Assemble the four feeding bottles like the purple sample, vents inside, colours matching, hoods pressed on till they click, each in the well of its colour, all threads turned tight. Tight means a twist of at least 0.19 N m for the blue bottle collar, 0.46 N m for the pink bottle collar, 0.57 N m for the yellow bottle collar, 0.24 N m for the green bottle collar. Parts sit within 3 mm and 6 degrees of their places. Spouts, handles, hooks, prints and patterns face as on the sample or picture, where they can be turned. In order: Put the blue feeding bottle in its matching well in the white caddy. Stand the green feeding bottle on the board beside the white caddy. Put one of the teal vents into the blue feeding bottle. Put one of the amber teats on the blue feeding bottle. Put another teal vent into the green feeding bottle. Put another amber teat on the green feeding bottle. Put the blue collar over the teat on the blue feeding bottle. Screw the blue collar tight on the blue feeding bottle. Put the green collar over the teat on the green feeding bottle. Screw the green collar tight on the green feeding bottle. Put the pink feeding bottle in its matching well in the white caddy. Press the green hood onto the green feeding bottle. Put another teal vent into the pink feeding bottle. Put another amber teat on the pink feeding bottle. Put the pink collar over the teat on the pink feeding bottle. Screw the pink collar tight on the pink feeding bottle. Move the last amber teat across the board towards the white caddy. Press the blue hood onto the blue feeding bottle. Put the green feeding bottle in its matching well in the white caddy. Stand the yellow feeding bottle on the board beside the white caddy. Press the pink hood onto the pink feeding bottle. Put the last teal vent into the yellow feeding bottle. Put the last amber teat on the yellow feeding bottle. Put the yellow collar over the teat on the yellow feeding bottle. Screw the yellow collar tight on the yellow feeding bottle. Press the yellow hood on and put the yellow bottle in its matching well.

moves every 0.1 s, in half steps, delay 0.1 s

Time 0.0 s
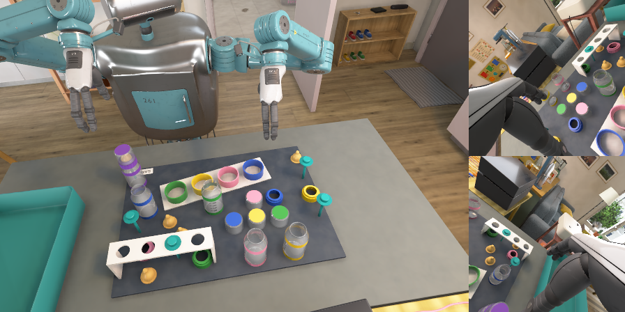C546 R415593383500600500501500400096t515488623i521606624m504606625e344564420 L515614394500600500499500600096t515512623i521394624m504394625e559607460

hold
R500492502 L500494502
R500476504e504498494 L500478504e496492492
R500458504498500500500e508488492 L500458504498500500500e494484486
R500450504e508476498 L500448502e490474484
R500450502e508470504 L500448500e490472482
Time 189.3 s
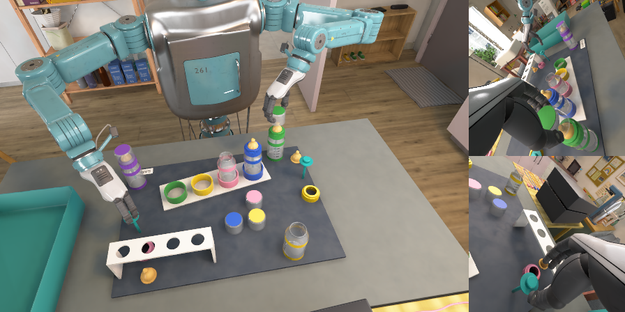C546 R423644349500600500565500424054t515512624i521581625m504581625e361594422 L525629421501600500571500571040t515481624i521426625m504426625e598592481

Rt500503500i500497500m500498500 L502512500
Rt500505500i500495500m500495500 L502524500
Rt500505500i500495500 L504534500500500502500
Rt500505500i500495500m500495500 L504540500
Rt500504500i500496500m500496500 L502540500
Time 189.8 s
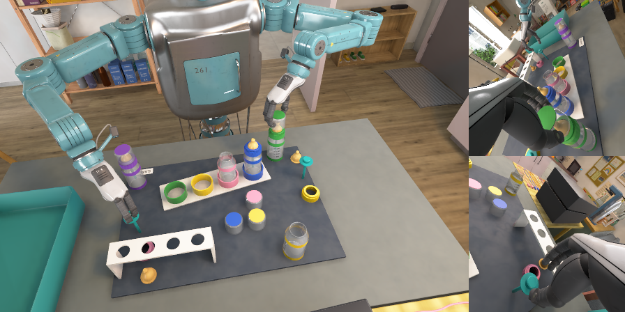C546 R424644349500600500565500424044t515517624i521576625m504576625e361594422 L525635421500600500571500571041t515482624i521426625m504426625e598595483

Rt500504500 L500536500
Rt501508499i500494499m500497500 L500528500
Rt500501500i500499500m500499500 L500526500
Rt500507499i500495499m500497500 L500532500t503461486m501514496
Rt500498500i500502500m500501500 L502534500
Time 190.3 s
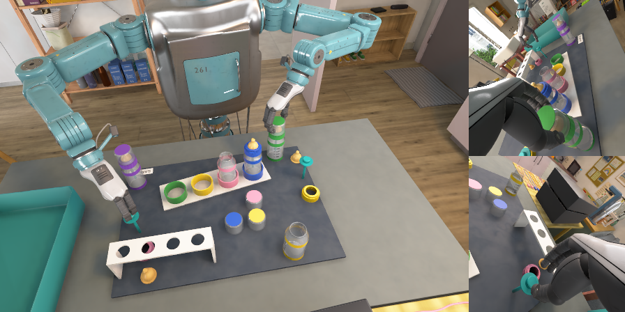C546 R423644350500600500565500424033t515523624i521571625m504572625e361594422 L525640420499600499571501571042t515483624i521427625m504426625e598597483

Rm500501500
Rt500496501i500503501
L504518502
L504506502
L502494502
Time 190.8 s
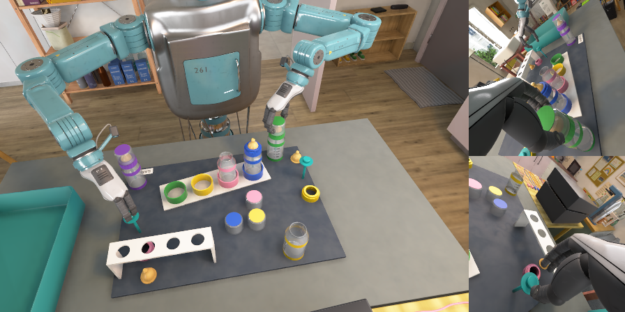C546 R423644350500600500565500424037t515521625i521573626m504573625e361594422 L525639420499600499571501571042t515483624i521427625m504426624e598597483

L502484502
L500484502
L500490500
hold
hold
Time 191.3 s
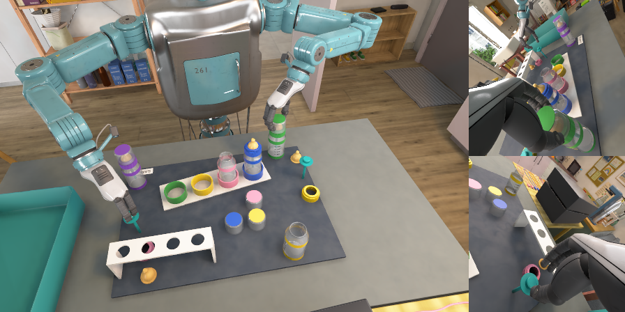C546 R424644349500600500565500424037t515521625i521573626m504573625e361594422 L525637421500600500571500571042t514483624i521427625m504426625e598597483

hold
R500512500 L500502500t505460487m500514496
R502524500 L500508500
R502532500 L500510500
R500532500 L500510500
R500528500
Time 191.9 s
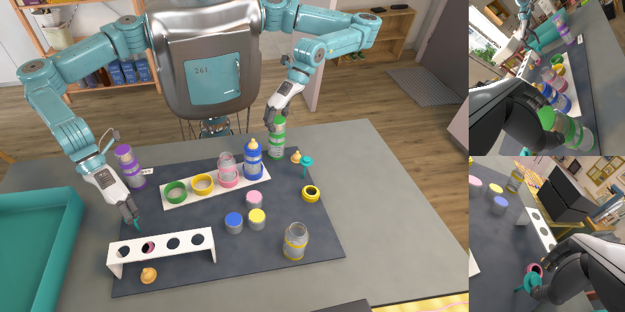C546 R424649349500600500565500424037t515521625i521573626m504573625e361596422 L525639420500600500571500571042t515483624i521427625m503426625e598597483

R500522500
hold
hold
R500500500
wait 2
Rt500506500i500494500m500496500 Lt501479496i500513497m501507498
Lt499500500i500501500m500501500
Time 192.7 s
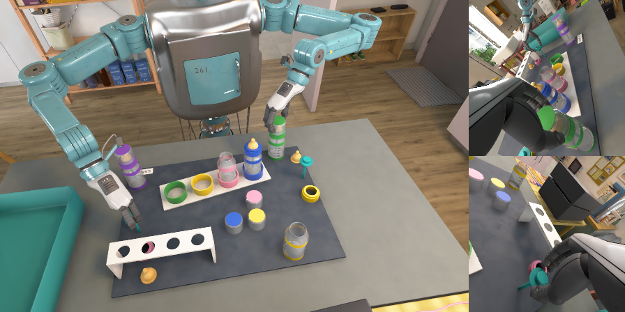C546 R424652349500600500565500424037t515521625i521573626m504573625e362597422 L525639421500600500571500571042t516483624i521427625m503426625e598597483

Rt500506500i500494500m500496500 Lt500501500i500499500m500499500
Rt500501500i500494500m500496500 Lt500501500i500498500m500498500
Rt500499500i500494500m500500501 Lt501500500i500497500m500497500
Ri500494500m500501500 Lt500501500i500497500m500497500
Ri500494500 Lt500507499i500492500m500492500
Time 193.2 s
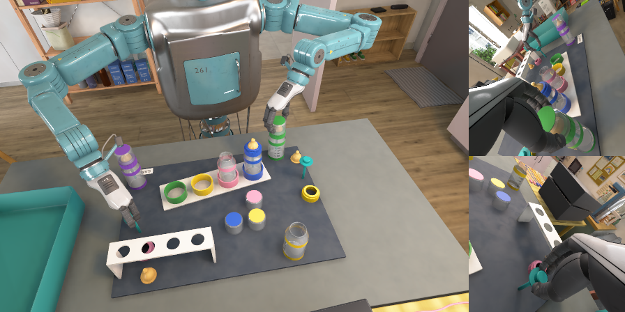C546 R424652349500600500565500424025t515525625i521563626m504568626e362597422 L525639421500600500571500571048t515487624i521424625m504424625e598597483

Lt500505500i500492500
Rt500507499i500496499m500497500 Lt500503500i500495500
Rt501512497i500494497m500495499 Li500498500
Rt501516496i499492496m500494498 Lt500499500
Rt501509498i499493497m500498499
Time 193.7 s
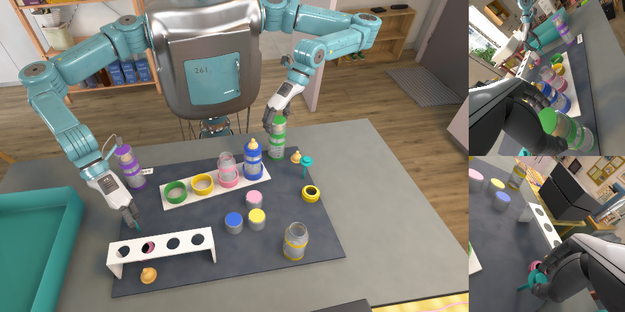C546 R424652349500600500565500424022t515527624i522561626m504566625e362597422 L525639421500600500571500571060t515491624i521417625m503416625e598597483

Rt500504499i499494498m500501500 L500492500t500499500
R500500500i500493498 L500478500m501500500
R502490500t501505499i500492497 L504454498
R502476502t501504499i500493498 L512428496500498500500e502464498
R518460512500504500500i499494498e498480500 L536430491500496500500
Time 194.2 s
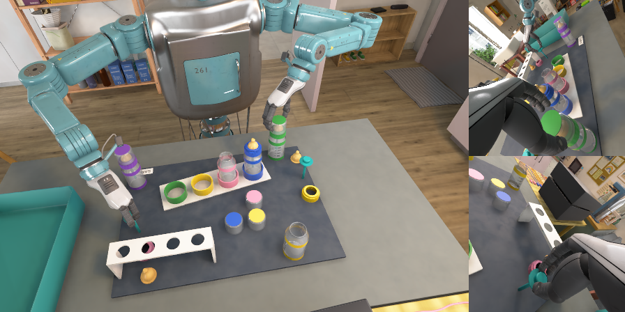C546 R424651350500600500565500424022t515527624i522561625m504566624e361596422 L526632420500600500571500571059t515491624i521417625m504416625e599593483

R543448531500508500500e502472496 L568458485500494500500
R565442547500510500500 L584506483500494500500
R577450557500508500500 L574554485502494500500
R581456559500508500500t501507499i500493498m500499500 L548586489502494500500
R583460561500510500500t501508499i500492498 L522602496500494498500
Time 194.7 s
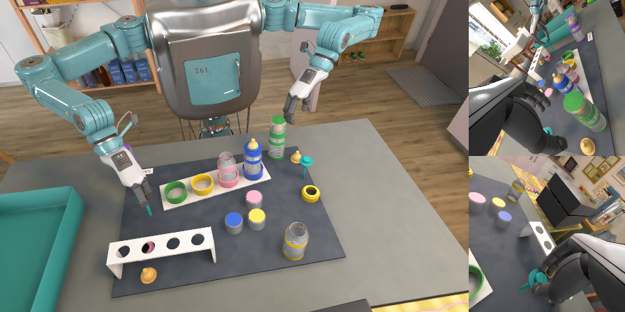C546 R438638360500600500560500420022t515526624i521561625m504566624e364590420 L542632416499600501567500574059t515490624i521417625m504416625e601594491

R585460561502510500500t501510498 L506606500498494498500
R585460561502510500500t501511498i499490497m500499500e551476467 L500604502498494500500
R583460561502510500500t501511497i499489496m500498500e557472467 L498588500
R583460563500508500500t501512497i499490497e565474467 L498562500500498500500
R583460563500508500500t501513497i499489497m500498500e569470469 L500536500
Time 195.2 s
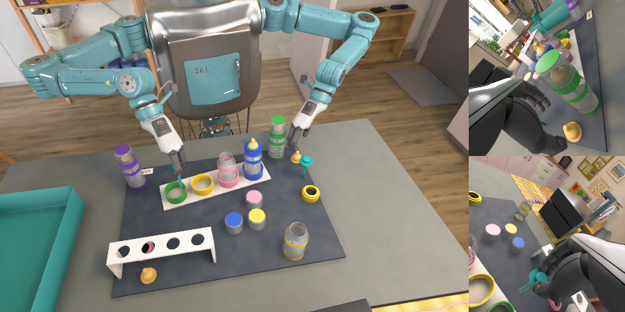C546 R460627375500600500552501415020t515528624i521562626m504564624e378585411 L544657416500600500564500577059t515490624i521417625m504416625e600602493

R583460561500510500500
R583464561500510500500i499487496m500498500
R583470561500510498500
R569486551502508498500
R545504533502508500500t502512497
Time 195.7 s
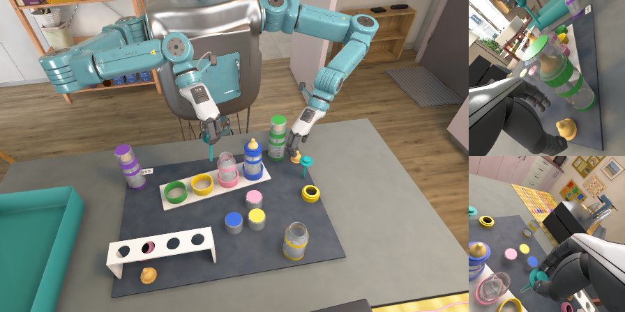C546 R482618391500600500545500411017t514530624i521563627m504562624e399578405 L544660416500600500564500577059t515490624i521417625m504416625e600603492

R522512516
Rt501508498i499490497m500501500
R500504502t501505499i499492497m500502500
hold
hold
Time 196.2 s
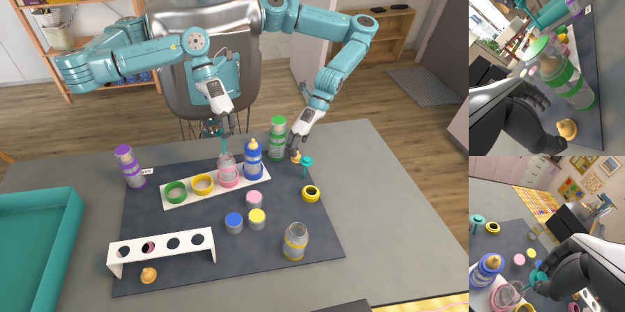C546 R486620394500600501542501409018t514529624i521563626m504563624e403578404 L544660416500600500564500577059t515490624i521417625m504416625e600603492

R500516498i500492498 L500514500t500496500i500503500m500503500
R500536498e498516498 L500530500t500494500i500506500m500505500
R500562498498500500500e502526498 L500544500
R500578498e498540496 L500550500t500495500i500505500m500505500
R500580500e498542496 L498542500t499500500i500500501m500501500
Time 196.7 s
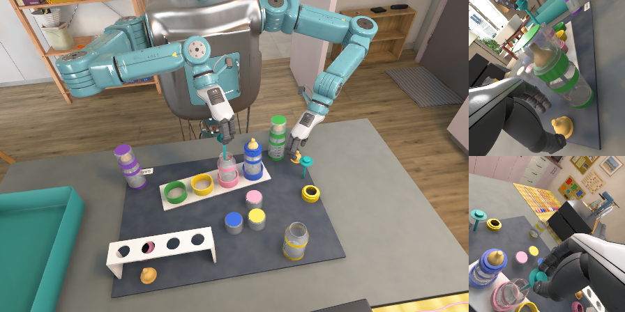C546 R486629394500600500542500409019t514529624i522562626m504563624e403584404 L544667416500600500564500577049t515485624i521422625m504421625e600606492

R500568500 L500532500t500497500i500502500m500501500
R500548500 L500514500t500499500m500502500
R500532502 Lt500498500m500501500
Lt500493500i500505500m500503500
R500504500 Lt500499500i500501500m499500500
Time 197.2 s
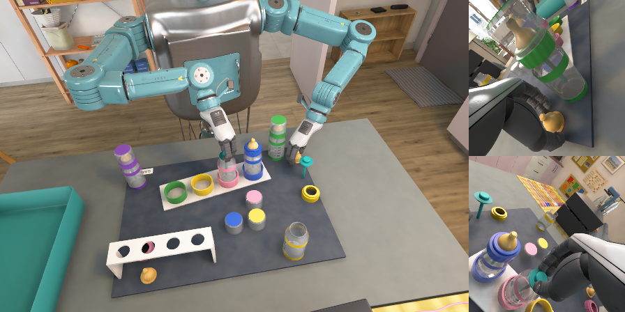C546 R486643394500600500542500409019t514529624i522562626m504563624e403590403 L544672416500600500564500577045t515483624i521424625m505423625e599607492

Rt501508498 Lt500495500i500503500m500502500
Rt501507498 Lt500502500i500498500m500501500
Rt501508498i499491497
Rt501505499i499493498m500502501 Lt500496500i500504500m500504500
Rt501495500i499505499m500510501 Lt500496500i500504500m500504500
Rt501484500i500518499m500518501 Lt500495500i500504500m500505500
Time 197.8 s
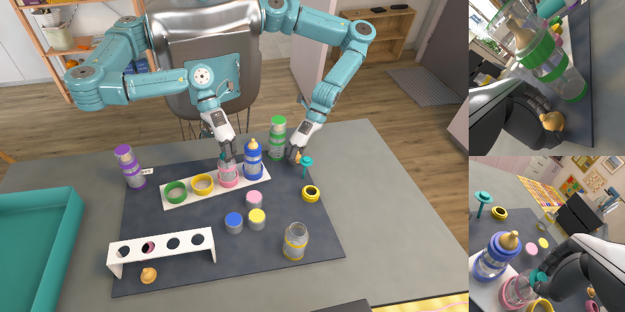C546 R486643394500600500542500409021t514528624i521563626m504566625e403590403 L544672416500600500564500577035t515478624i521429625m504428625e599607492

Rt501481500i500522499m500519500 Lt500496500i500504500m500504500
Rt500484500i500521499m500513500 Lt500496500i500504500m500504500
Ri500509500 Lt500496500i500504500m500504500
Rt500497500 Lt500496500i500504500m500504500
Ri500499500 Lt500501500i500499500m500505500
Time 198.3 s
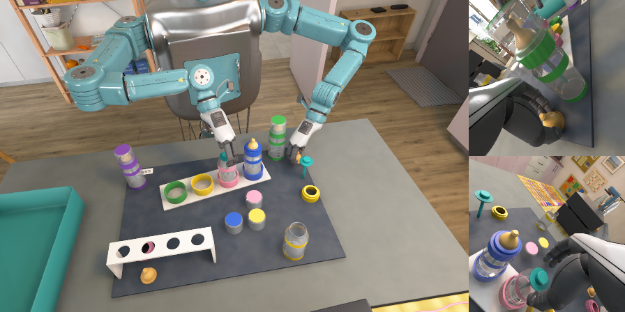C546 R486643394500600500542500409061t515509624i521586625m504585625e403590403 L544672416500600500564500577026t515474625i521433625m504433625e599607492

Lt500497500i500502500m500500499
Lt500491498i500504499m500501499
Lt501487497i499507498m500501499
Lt500491497i499505498
R500492500500502500500 Lt501491498i499506498m500504499
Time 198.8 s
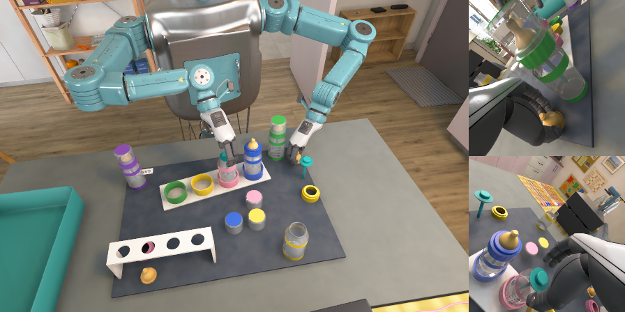C546 R486643394500600500542500409061t515509624i521585625m504585625e403590403 L544672416500600500564500577024t515472624i521433625m504433625e599607492

R500480500 Li500507499
R496472496498510498500 L500492500500498500500
R486474488496522494500 L500478500
R476484480496532492500 L500452500500496500500e506476504
R470494473496536490500 L500424500500490500500e508466506
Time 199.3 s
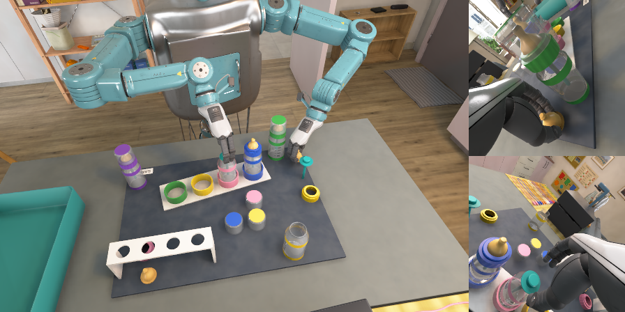C546 R484638391503600497529497404061t515509624i521585625m504585625e402588403 L544667416500600500562500578024t515473624i521434626m504434625e600605492

R465500469494538490500 L500402498500486500500
R461506465494538492500 L500394500500484500500
R461510463494538492500e484506502 L500390500500484500500
R459512461494538492500e482506502 L498390500500484500500
R457514461494538490500e482510504 L486398492502482500500
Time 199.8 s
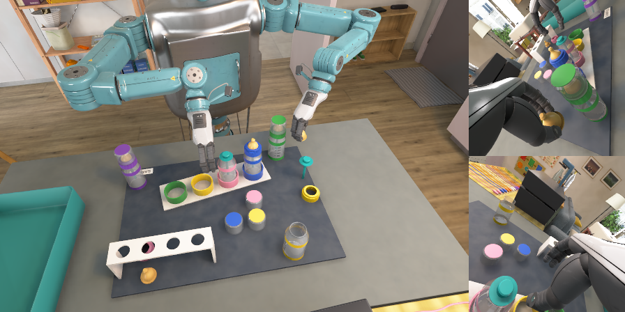C546 R474639382509599490494490401061t515509624i521585625m504585625e398590404 L544640416500600500551500586024t515473624i521434626m504434625e601596493

R457516463494538490500 L462412483502480500500t500489497
R459516461496536492500 L434434473500480500500i499507498
R459514461496536492500 L413464466500482500500
R459514461494538492500 L401486460500482500500t501488497i499508498m500504499
R457514461494538490500 L397498458500484500500t501487497e442492393
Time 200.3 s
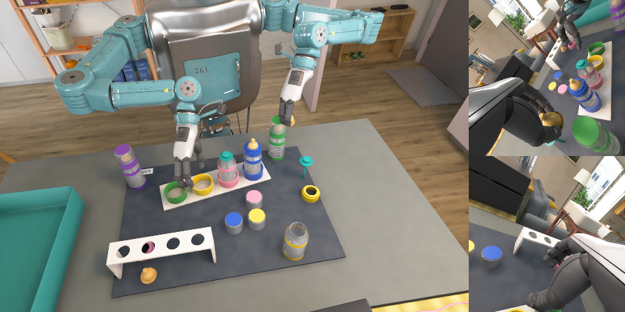C546 R463643372513597481460488409061t515509624i521585625m504585625e394595405 L526625409500600500535500594024t515473624i521434625m504434625e594592473

R457514461494536490500 L397502458500484500500e434490399
R459514461494536492500 L399504460500484500500e424492405
R459514463494538492500 L399506460498484500500e416496413
R459516463494538492500 L399508460498484500500e411496422
R459514461494538490500 L403518462498482500500
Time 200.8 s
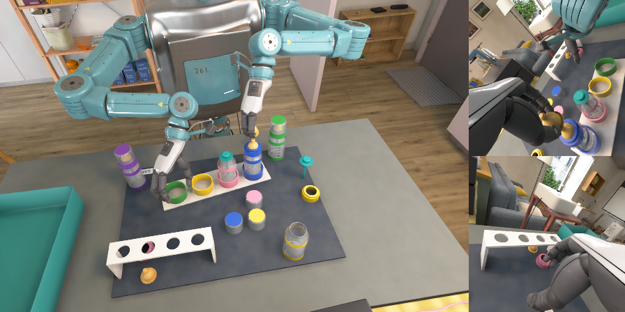C546 R452647361513595472431488428061t515509624i521585625m504585625e392599406 L499626399500600500521500598024t515472624i521434626m504434625e573589448

R459516461494536490500 L413538466500480500500
R459514461494536492500e502506500 L438548475500484502500
R459514463494538492500 L468544487498490502500
R461514463494538492500 L490530496498494500500
R463516463494536490500 L498514500
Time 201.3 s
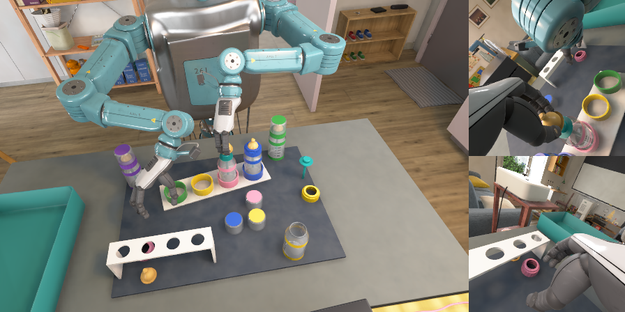C546 R441650351509592463411491456061t515509624i521585625m504585625e393602406 L485636394500600500509500600024t515472624i521434626m504434625e558594440

R463518463494536490500
R465520467494536492500
R467522471494536492500
R472524472494536492500
R480526480496530492500
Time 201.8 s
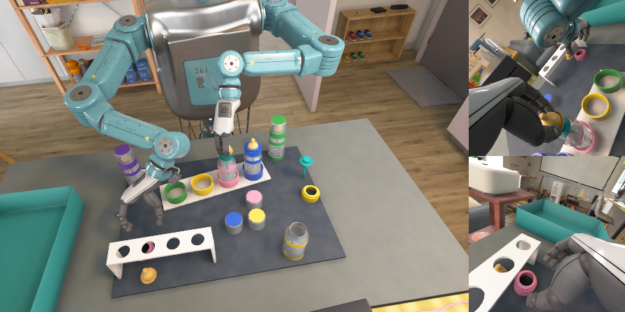C546 R432656342503590456401497488061t515509624i521585625m504585625e397606406 L485637394500600500509500600024t515472624i521434626m504434625e558594440

R490522488496522494500
R496514496498512496500
hold
R500502500500502500500
hold
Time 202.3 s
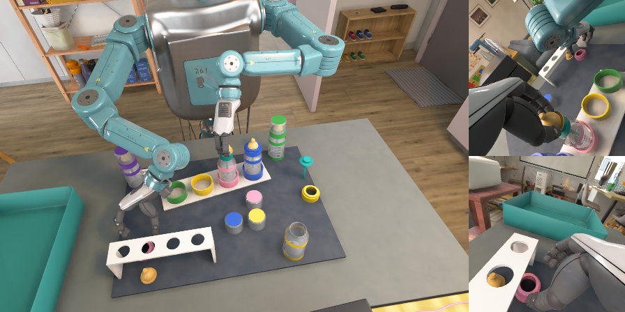C546 R430659341501589455400500499061t515509624i521585625m504585625e399608406 L485636394500600500509500600024t515472624i521434626m504434625e558594440

hold
R500512494 L500514500
R502528486e514504500 L500526502
R502546478 L500530502
R502550474 L500524500
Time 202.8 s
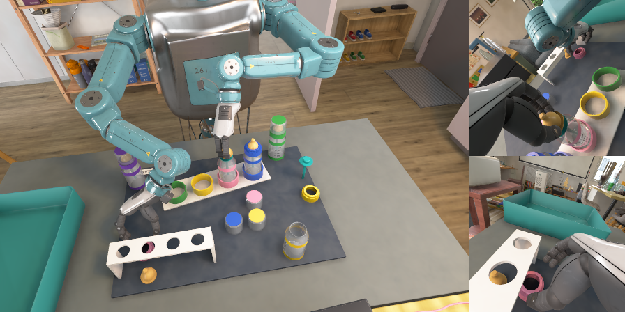C546 R430664338500589455400500499061t515509624i521585625m504585625e402610406 L485641394500600500509500600024t515472624i521434626m504434625e558597440

R500544478500498500500 L498514500
R500528484
R500514492
R500506498
hold
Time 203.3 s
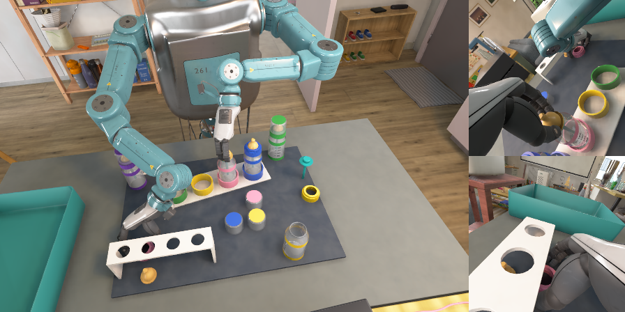C546 R430671334501589455400500499061t515509624i521585625m504585625e406613407 L485642394500600500509500600024t515472624i521434626m504434625e558598440

R500500500
hold
Rt500505500i500495500m500495500 Lt501494499i500505499m500502499
Lt501500500i500501500m500501500
Rt500505500i500495500m500495500 Lt500501500i500499500m500499500
Rt500504500i500495500m500495500 Lt500501500i500498500m500498500
Rt500504500i500495500m500495500 Lt500502500i500497500m500497500
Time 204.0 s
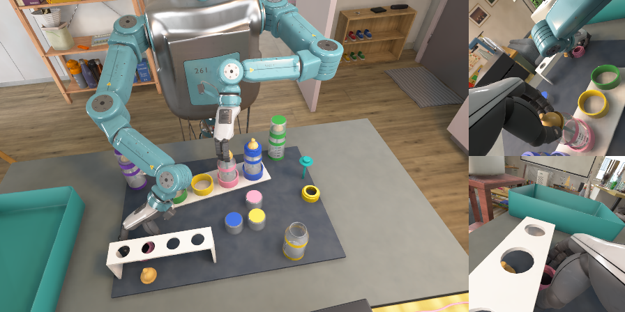C546 R430671334501589455400500499051t515513624i521580625m504580625e406613407 L485642394500600500509500600026t515474625i521433626m504433625e558598440

Rt500504500i500495500m500495500 Lt500502500i500497500m500496500
Rt500499500i500495500m500501500 Lt500508500i500492500m500490501
Rt500503500i500499500m500499500 Lt500513500i500488500m500483500
Rt500507499i500498499m500498499 Lt500516500i500485500m501477500
Rt501512498i500496499m500496499 Lm501486500
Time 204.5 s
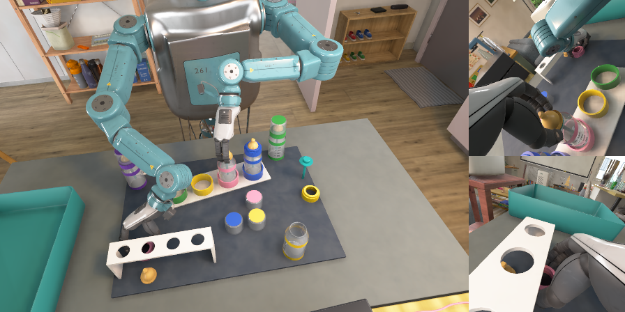C546 R430671334501589455400500499047t515514625i521575625m504577625e406613407 L485642394500600500509500600048t515483625i521422626m504420625e558598440

Lt500506500m500497500
Rt500511499i499493500m500495499 Lm500503500
R500494504 L500490500
R500482512t500510499 L502476500m500502500
R500462524500498500500i500494499 L508456504e510470502
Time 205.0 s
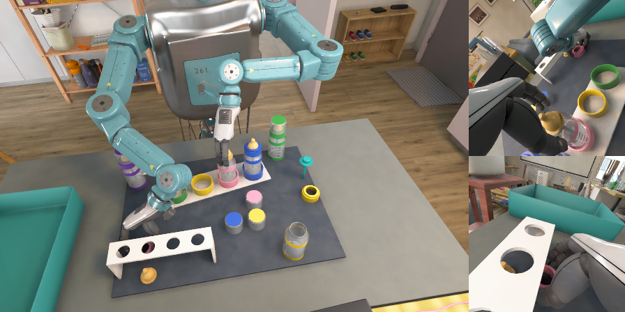C546 R430670335501589455400500499045t515516624i521575626m504577625e405612407 L485641394500600500509500600064t515492625i521414626m504413625e558597440

R499446536500494500500 L522434510e522458508
R509438546500486500500 L544428519
R529440550500474500500e458470501 L569438531
R549446551500466502500 L587452540
R557450555500462502500 L595458542
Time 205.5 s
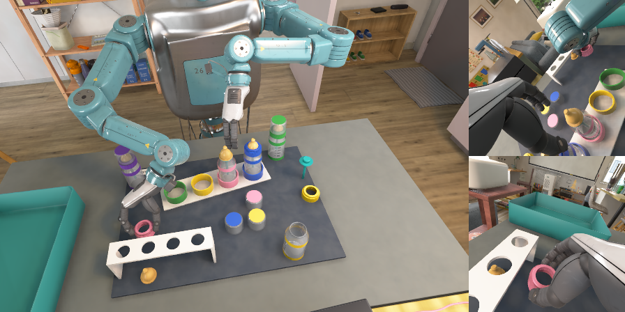C546 R434656345507589455401500485045t515516624i521575625m504577625e394606407 L496626399500600500509500600063t515492625i521414626m504414625e570588447

R561456561502462500500 L595466542
R561456561502464500500 L593474540
R563456561502464500500e502478494 L577488535
R563456561500462500500e506476494 L550506523e539500547
R561456559500462500500e510478494 L524514512
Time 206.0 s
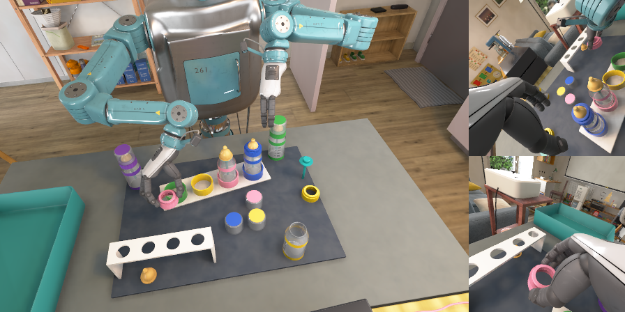C546 R451644361521589460412500453045t515516624i521575625m504577625e393601406 L519619409500600499509501600063t515492625i521414626m504414625e588587463

R561456559502462500500e516480494
R563456561502462500500e520480494
R563454559500464500500e524478494
R563456559500464500500e528478494 L500500500
R563456559500462500500e528462494
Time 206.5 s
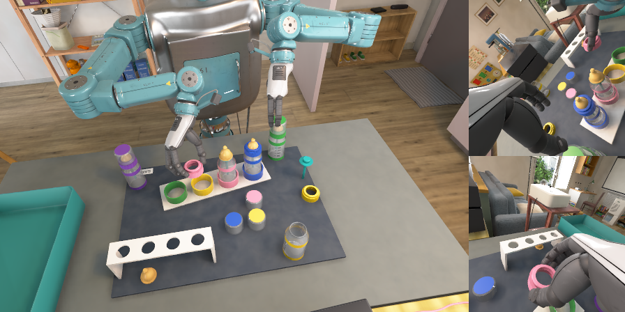C546 R468632377533589469433499426045t515516624i521575625m504577625e399595404 L521621409500600500509500600063t515492625i521414626m504414625e588587464

R561462557502462500500e524454494
R555472553502464500500e522466496
R547490545502464500500e512488498
R537508535500464498500e498502500
R524522524500470498500
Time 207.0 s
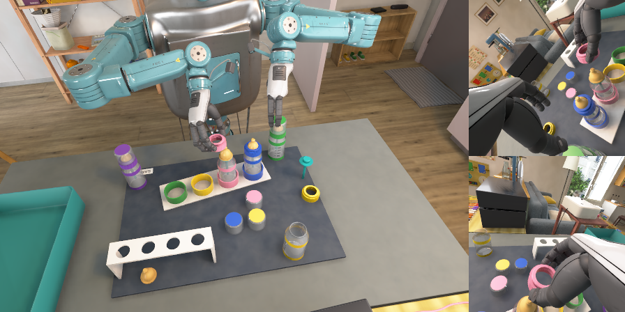C546 R483626391541589482461500408045t515516624i521575625m504577625e404589403 L521621409500600500509500600063t515492625i521414626m504414625e588587464

R512528512500478500500
R504522504500488500500
R500510500
hold
R500500500502500500500
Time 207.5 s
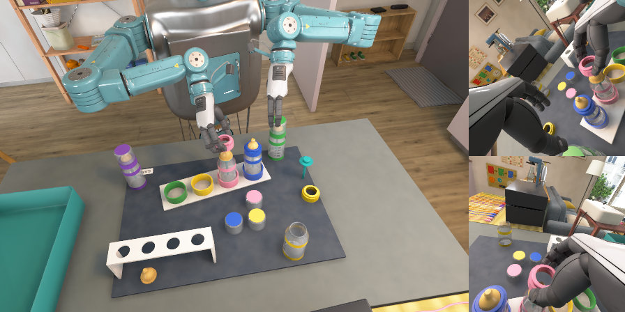C546 R486631394544589488474499403045t515516624i521575625m504577625e402591403 L521621409500600500509500600063t515492625i521414626m504414625e588588464

hold
R500500498500500500500
hold
hold
R500516500
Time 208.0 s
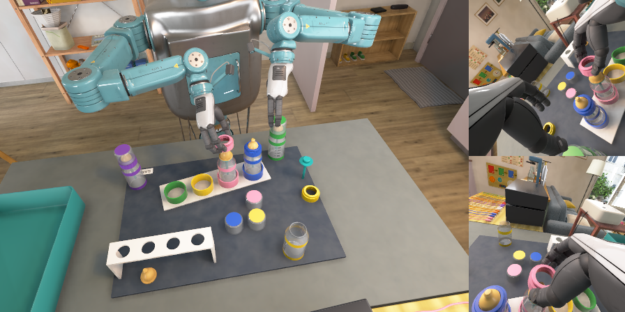C546 R486631393544589488474500403045t515516624i521575625m504577625e402591403 L521621409500600500509500600063t515492625i521414626m504414625e588588464

R500532500
R500542498
R500540498
R500532500
R500522502
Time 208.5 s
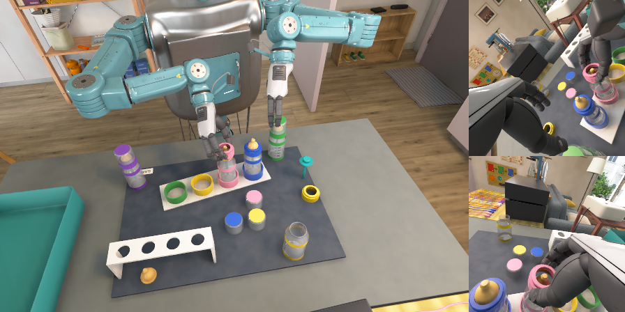C546 R486640393544589488474500403045t515516624i521575625m504577625e401597404 L521621409500600500509500600063t515492625i521414626m504414625e588588464

R500512502
R502506500
R500510500
R500514500e500500500
Rt498510499
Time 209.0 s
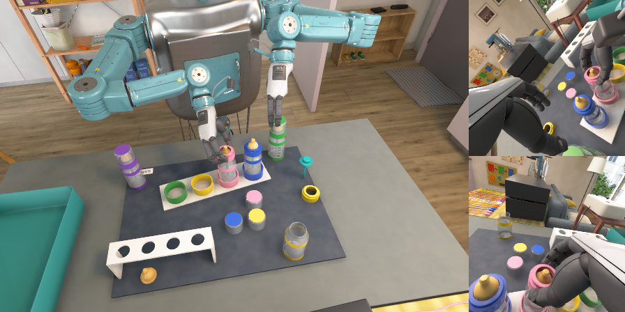C546 R486642393544589488474500403044t517516624i521575625m504577625e401598404 L521621409500600500509500600063t515492625i521414626m504414625e588587464

R500510500
hold
R500508500
hold
hold
